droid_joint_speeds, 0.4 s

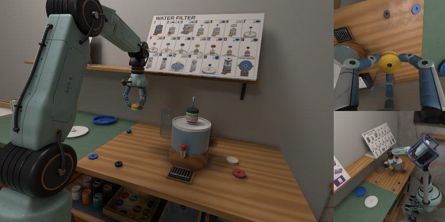R joints -2 7 89 0 73 -46, 454 19 256, -1 1 -100, 67 75 0, 49, tips 0 -32 146, 28 16 146, -29 17 146. Torso joints 165. Base. Camera -274 -387 484, 90 32 -29, 34 -94 5

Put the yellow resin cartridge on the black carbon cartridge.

[0.44, 0.19, -0.58, 0.08, 0.39, -0.44, 0.76, 0.000, 0.000, 0.000, 0.000, 0.000, 0.000, 0.000, 0.000, 0.000, 0.000, 0.000, 0.000, 0.000]
